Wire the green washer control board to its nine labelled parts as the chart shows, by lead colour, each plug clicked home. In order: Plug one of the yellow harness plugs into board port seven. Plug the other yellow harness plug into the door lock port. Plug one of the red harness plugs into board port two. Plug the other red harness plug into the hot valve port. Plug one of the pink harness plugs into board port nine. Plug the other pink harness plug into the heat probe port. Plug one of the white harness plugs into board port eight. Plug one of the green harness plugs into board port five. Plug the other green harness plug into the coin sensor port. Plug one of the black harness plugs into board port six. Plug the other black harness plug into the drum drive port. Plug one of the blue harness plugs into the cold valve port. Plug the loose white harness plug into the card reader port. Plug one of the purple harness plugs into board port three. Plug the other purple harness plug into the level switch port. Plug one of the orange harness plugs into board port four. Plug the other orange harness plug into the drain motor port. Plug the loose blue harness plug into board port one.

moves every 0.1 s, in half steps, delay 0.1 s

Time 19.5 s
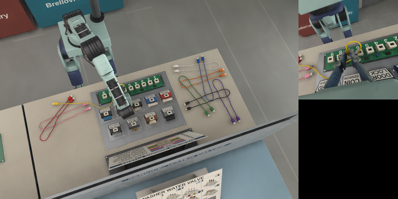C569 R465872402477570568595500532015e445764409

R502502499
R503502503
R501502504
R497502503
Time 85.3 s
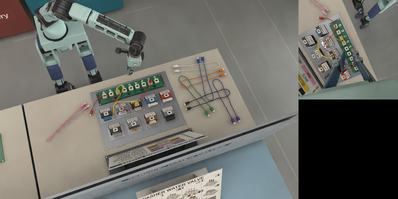C569 R482831416485599499495500600024e415741447

R445494464494578470500
R442498463490580470500
R443500465484580472500
R443502465480578476500
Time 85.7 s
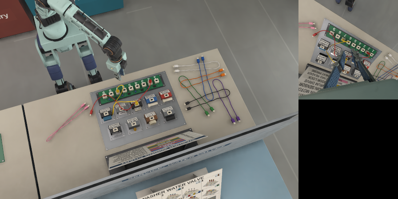C569 R470830407508600495553499585024e397729454

R443508465475578480500
R445512466474574484500
R448514467474568489500
R453516467476562493500
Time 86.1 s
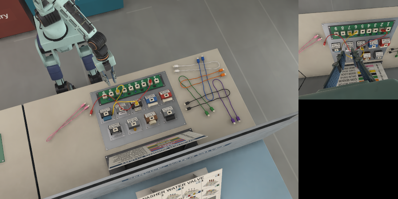C569 R457832400514595471590500543024e389722467

R453520467477558496500
R445530459476554499500
R438542453477550503500
R429558446486534501500
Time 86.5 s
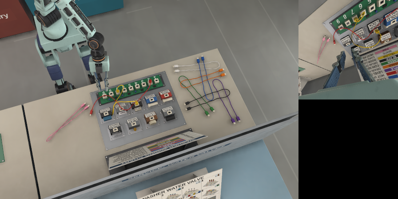C569 R446837392501588452600500502024e392721471

R423576442492516501500e530522456
R427592447496506501500
R440604457
R460600471
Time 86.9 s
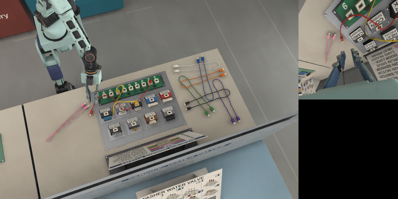C569 R431855380494585448599500490024e399726462

R476588482
R488568492
R494550496e543534485
R497532499
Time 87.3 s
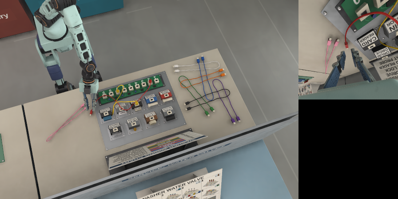C569 R426872377494585448600501490024e414735455

R497520497
R499510498
hold
hold
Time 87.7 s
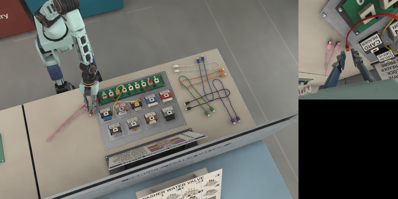C569 R425876377494585447600501490024e417739453

hold
R502502499496502501500
R501506497490506502500
R501510497486510501500
R499510496484510502500
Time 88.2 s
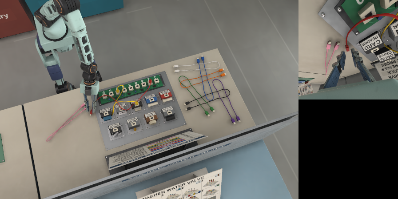C569 R426877377492583445599501488024e418740453

R499512498486508501500
R500510500
R500512500
R500510500
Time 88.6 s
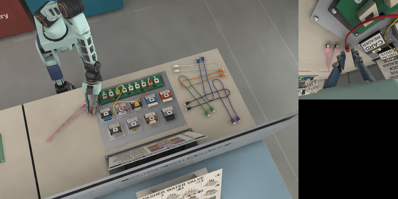C569 R426879376488577438598501482024e421743451

R500510500
R500510500
R500510500
R500508500e497506488
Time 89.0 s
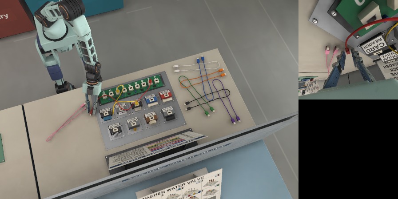C569 R426881376488577438598501482024e422745449

R500500500e500500500
hold
hold
hold
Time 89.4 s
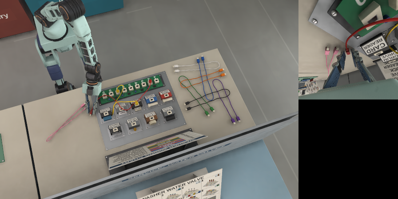C569 R426882376488577438598501482024e422745449

hold
hold
R502500510
R505500517500500500476
R504500516
